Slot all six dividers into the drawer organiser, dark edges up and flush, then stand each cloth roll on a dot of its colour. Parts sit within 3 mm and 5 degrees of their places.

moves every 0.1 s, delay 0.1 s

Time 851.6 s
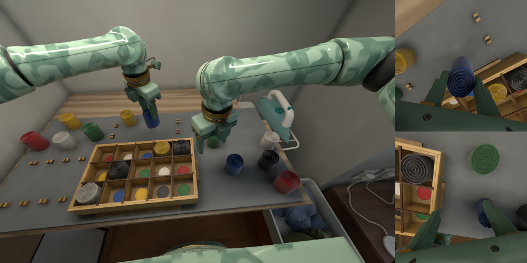C549 R510593315500600500587500550072e581528310 L457589340500600502577501436041e399530292

L491497451
L493499460
L496500472
L498501485
hold
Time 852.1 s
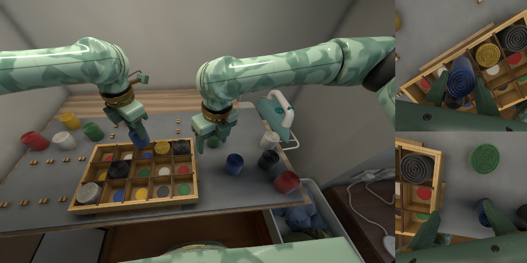C549 R510593315500600500587500550072e581528310 L453588320500600501577500436041e389528285

hold
hold
L500507499
L499516498
L499523498
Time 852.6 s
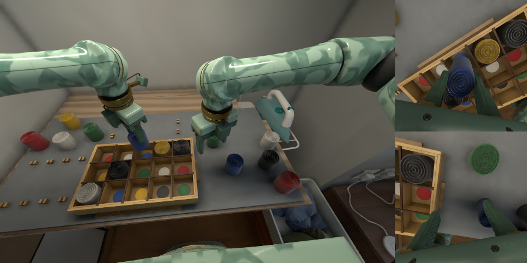C549 R510593315500600500587500550072e581528310 L453590319500600500577500436041e389530285

L500526499
L500527500
L500525500
L500517499
L500509499
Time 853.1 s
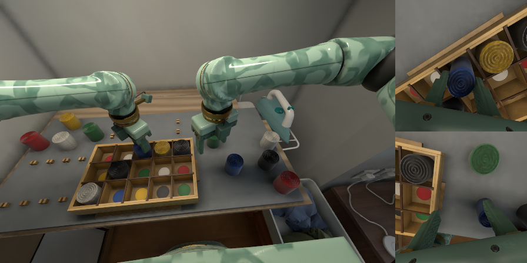C549 R510593315500600500587500550072e581528310 L453604319500600500577500436041e389538285

L500504499
L500502500
hold
hold
hold
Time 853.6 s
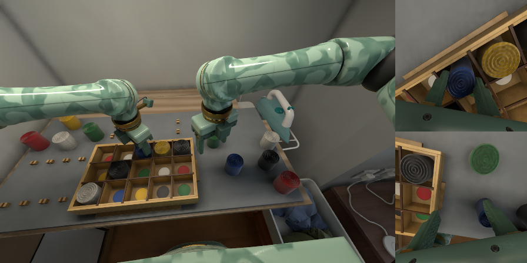C549 R510593315500600500587500550072e581528310 L453606319500600500577500436041e389539285

L501500499500501500522
hold
hold
hold
L500493499
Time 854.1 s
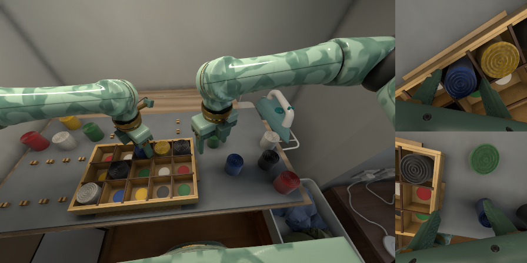C549 R510593315500600500587500550072e581528310 L453606319500600500576500435063e389539286

L500482499
L493477510
L482481527500500500503
L475489540499499500505
L472495545
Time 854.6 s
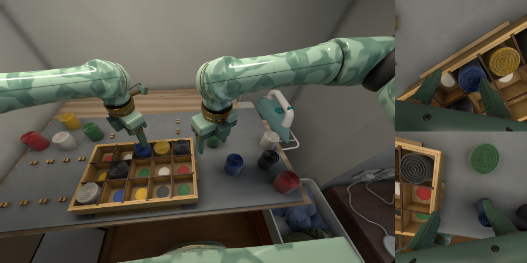C549 R510593315500600500587499550072e581528310 L447597329501600500577499436068e389535285

L471498546500500500504
L470500546
L471501545
L471502546
L474503541501500501500
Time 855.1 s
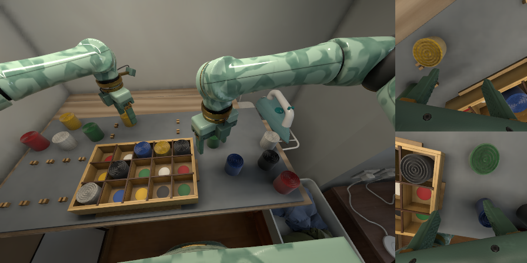C549 R510593315500600500587499550072e581528310 L431597355501600499577498436072e397538291

L480506531
L488505519
hold
L499500501
hold
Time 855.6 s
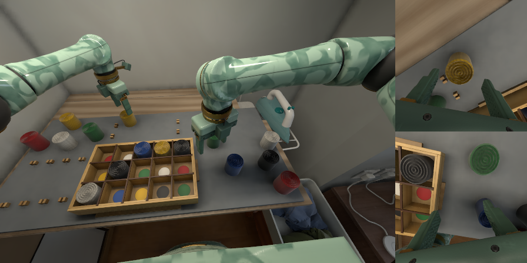C549 R510593315500600500587499550072e581528310 L425599364500600499577499436072e403541295

hold
L500508501
L499516502
L499517501
L499514500501500501500
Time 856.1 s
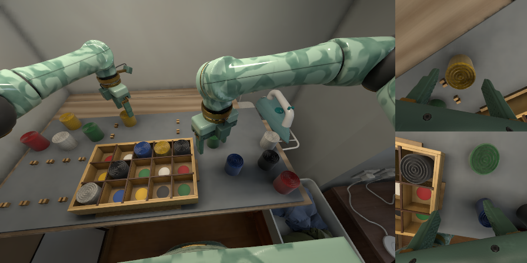C549 R510593315500600500587500550072e581528310 L425605364500600500577499436072e404543295

L500509500
L500505499
L500502499
hold
hold
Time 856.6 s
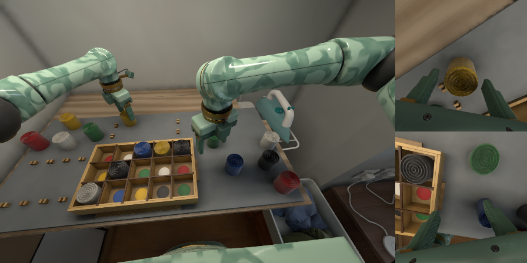C549 R510593315500600500587500550072e581528310 L425608364499600500577501436072e404545295

L500500500500500500464
hold
hold
L500499499
hold
hold
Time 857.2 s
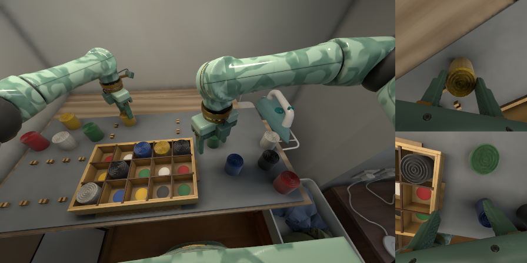C549 R510593315500600500587500550072e581528310 L425608364499600500577501436045e404545295

hold
hold
hold
L500487498500500500495
L500474494
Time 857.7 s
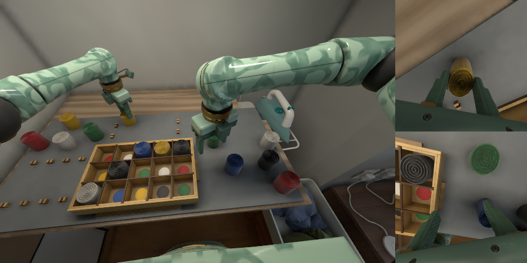C549 R510593315500600500587500550072e581528310 L425606364499600500577501436039e404544294

L500465481e478478489
L499464467e467475480
L498470454499500499500
L498480447
L498489444
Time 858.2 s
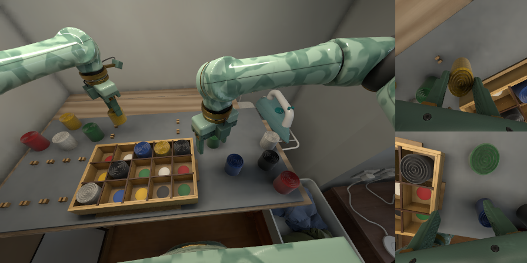C549 R510593315500600500587500550072e581528310 L424590346500600502577501436039e386534283

L498494443
L498497442
L498499442
L498500442
L498500443
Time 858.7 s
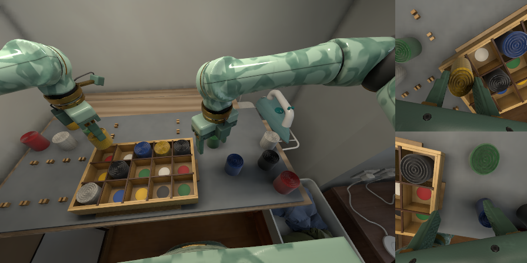C549 R510593315500600500587500550072e581528310 L423588315500600501577501436039e371532263

L498500453
L499500466
L500500482
L500500494
hold
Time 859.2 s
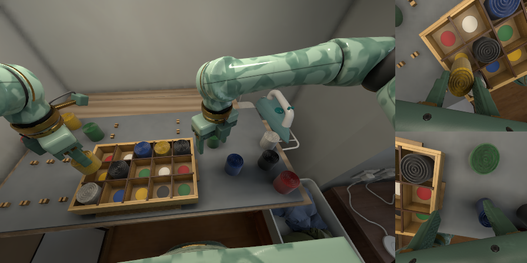C549 R510593315500600500587500550072e581528310 L422588300500600500577500436039e366533253

hold
L500507499
L500515500
L501522500
L500526500
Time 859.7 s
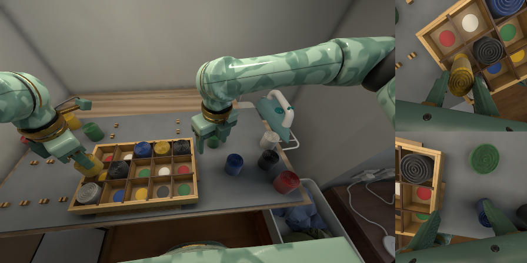C549 R510593315500600500587500550072e581528310 L422593300500600500577500436039e366534254

L500527499
L500524499
L500517499
L500510500
L500504500
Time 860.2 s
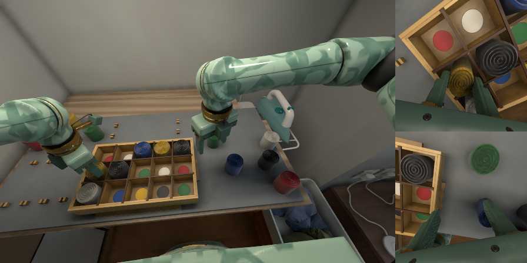C549 R510593315500600500587500550072e581528310 L422606300500600500577500436039e366540255

L500501499
L500500499
hold
hold
L500500500500500500524
hold
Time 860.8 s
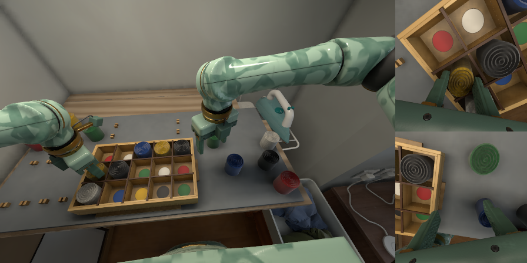C549 R510593315500600500587500550072e581528310 L422606300500600500577500436043e366540254

hold
hold
L500495499
L500485499
L492481505
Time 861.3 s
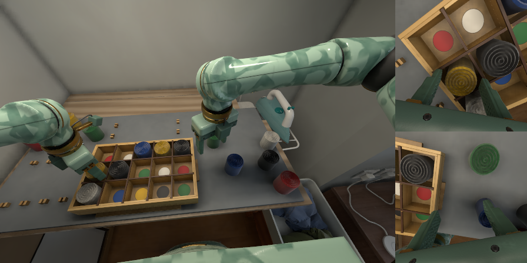C549 R510593315500600500587500550072e581528310 L422603300500600500577500436063e366539254

L477485516
L466491524499500500504
L460495527
L459497528500500500503
L460499527
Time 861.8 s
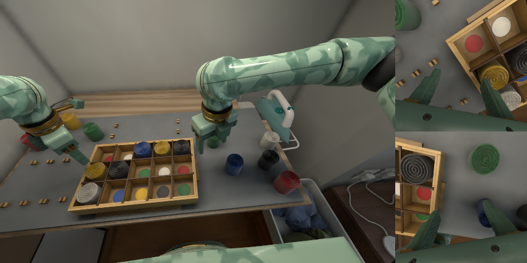C549 R510593315500600500587500550072e581528310 L404599312501600499577499436070e365538251

L460499528
L459500528
L459500528
L460501528e507499517
L465501524500500501503
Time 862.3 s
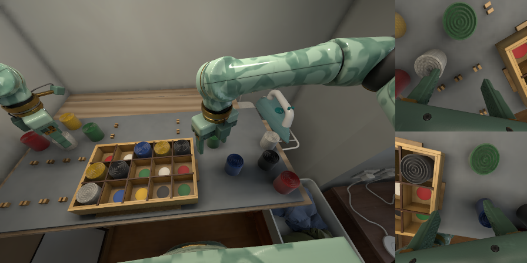C549 R510593315500600500587499550072e581528310 L382599328501600499577498436070e367538257

L474502518
L484502511
hold
hold
hold
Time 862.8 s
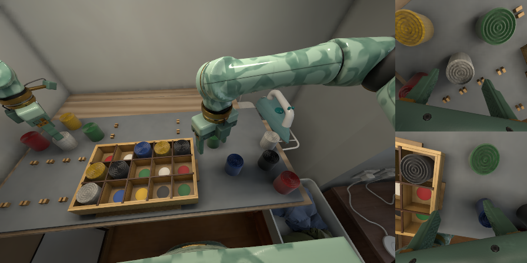C549 R510593315500600500587499550072e581528310 L375599333501600499576499436073e369539261

L500500500
hold
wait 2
L500507500501500500500
L499515501
L499517500
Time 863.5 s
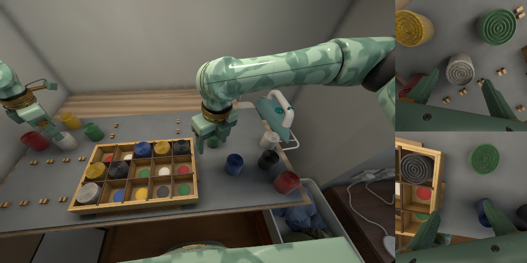C549 R510593315500600500587500550072e581528310 L374602333500600500577500436073e369540261

L500514500
L500509499
L500505499
hold
hold
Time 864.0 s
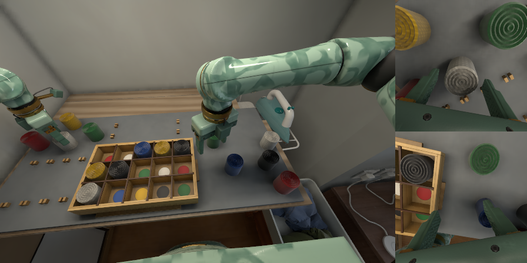C549 R510593315500600500587500550072e581528310 L374608334500600500577500436073e370542262

L500500500501500500463
hold
hold
hold
hold
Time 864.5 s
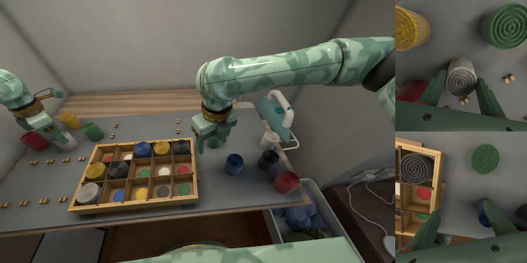C549 R510593315500600500587500550072e581528310 L374608334500600501577500436046e370542261

hold
hold
hold
hold
L501490499500500501495
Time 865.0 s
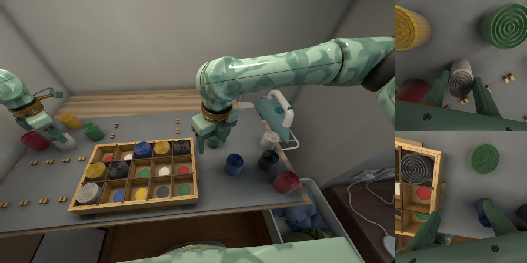C549 R510593315500600500587500550072e581528310 L374608334500600501577500436040e370542261

L503478499
L510466497
L520460495
L532466492
L541477490
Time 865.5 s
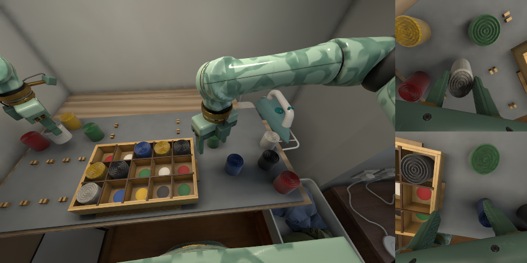C549 R510593315500600500587500550072e581528310 L382592331499600501577501436039e369536260

L546488489499500499500
L549495488e503491505
L551498487
L551499487
L551500487
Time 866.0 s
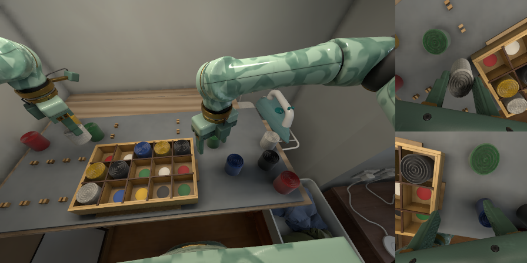C549 R510593315500600500587500550072e581528310 L408588325499600501577501436039e370532263

L551499488
L551499487
L549500487
L539500490
L527499493
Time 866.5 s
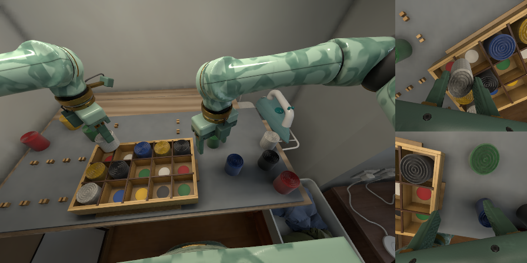C549 R510593315500600500587500550072e581528310 L433588319499600500577501436039e377530273

L514499496
hold
hold
hold
L501508501
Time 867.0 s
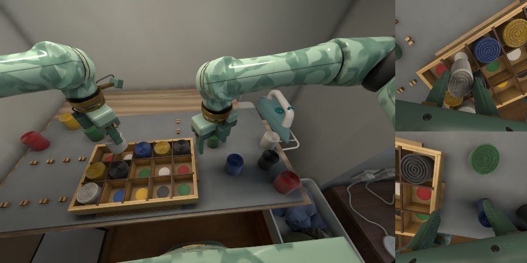C549 R510593315500600500587500550072e581528310 L437588318500600500577500436039e379529274

L502516501501500499500
L502523501
L500526500
L500527499
L500524499
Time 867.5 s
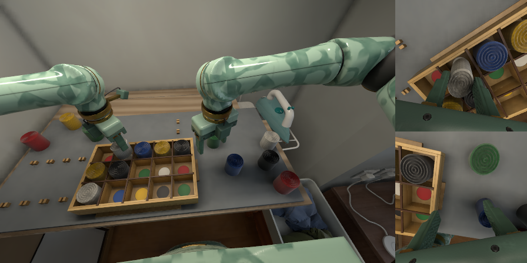C549 R510593315500600500587500550072e581528310 L437601318501600500577500436039e379536275

L500517500
L500510500
L500504499
L500502499
hold
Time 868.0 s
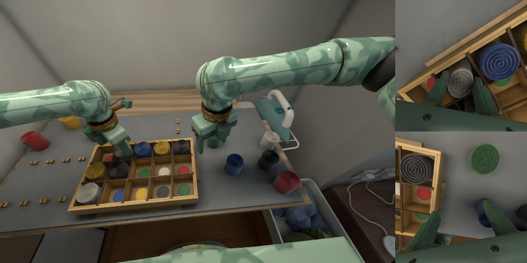C549 R510593315500600500587500550072e581528310 L437606318501600501577500436039e379539275

hold
hold
L500501499500500500524
hold
hold
hold
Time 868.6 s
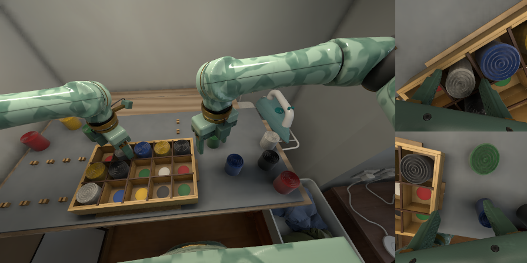C549 R510593315500600500587500550072e581528310 L437607318501600501577500436063e379539275

L500493500
L500484500
L492480505
L478481514
L465487521499500500505
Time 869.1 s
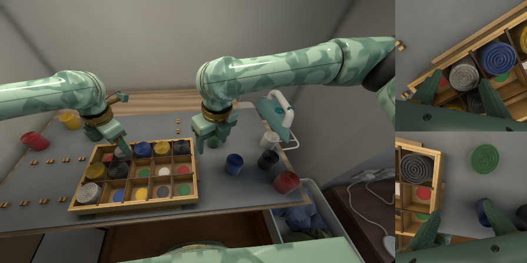C549 R510593315500600500587500550072e581528310 L433599321501600501577500436063e377536274

L459494525
L458498526500500501507
L457500526
L457500526
L457501526
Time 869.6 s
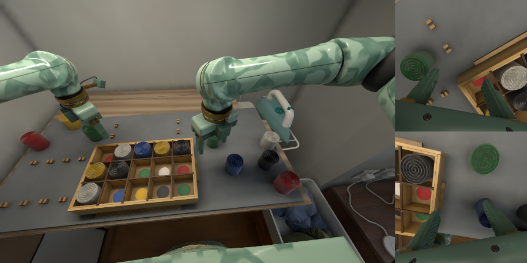C549 R510593315500600500587500550072e581528310 L410598335501600500577499436071e376537271

L462502523
L471502517
L483502511
L493501504
hold
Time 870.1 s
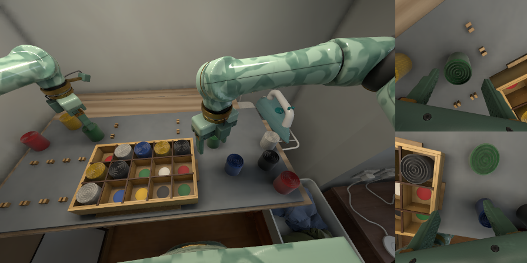C549 R510593315500600500587499550072e581528310 L397599343501600500577499436071e377539273

hold
hold
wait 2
L501500501
hold
hold
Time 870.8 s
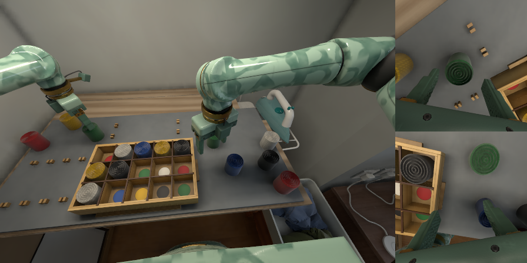C549 R510593315500600500587500550072e581528310 L397599344500600500577500436071e378539274

hold
L498508500499500500500
L497516501
L498518501
L500515501
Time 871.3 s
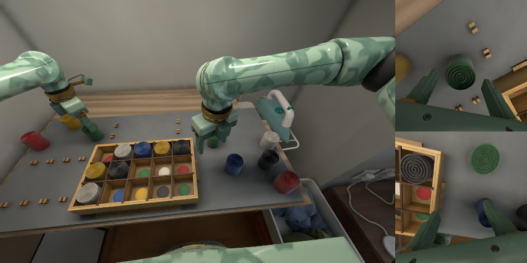C549 R510593315500600500587500550072e581528310 L396604344500600499577499436071e378542274

L500510500
L500505499
L500502499
hold
hold
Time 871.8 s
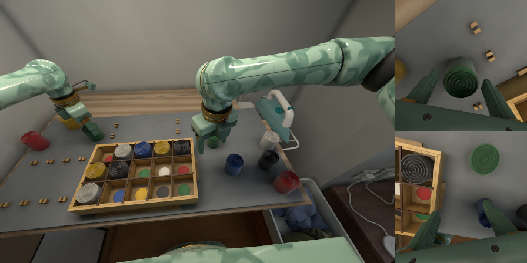C549 R510593315500600500587500550072e581528310 L396608344500600499577499436071e379543275

L500499500500500501465
hold
hold
hold
hold
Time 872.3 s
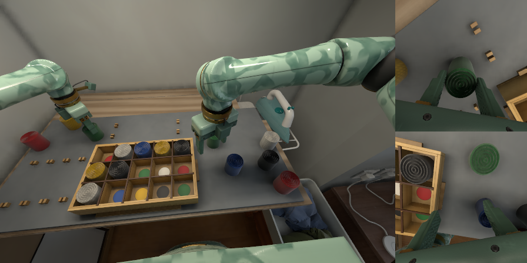C549 R510593315500600500587500550072e581528310 L396608344499600499577500436045e379543275

hold
L501500499
hold
L500500499500500499492
hold
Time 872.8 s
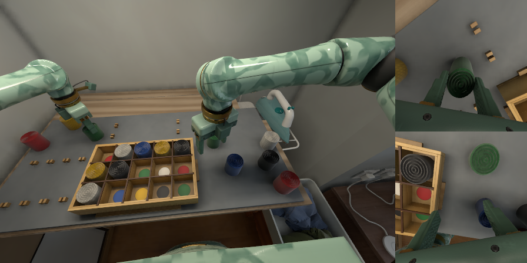C549 R510593315500600500587500550072e581528310 L396608344500600500577500436042e379543275

hold
L502488499500500500504
L504475497
L512463492
L522459484e494477492
